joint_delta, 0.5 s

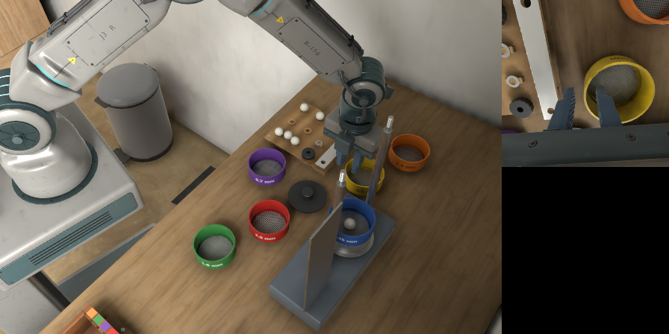R joints 22 51 -16 86 17 45 -57, 554 -312 36, 0 0 -100, 22 -98 0, 25. Torso joints 522. Base. Camera 58 -698 822, 33 51 -79, 80 -60 -5

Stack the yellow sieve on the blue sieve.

R502509503499501492499475 B500500500
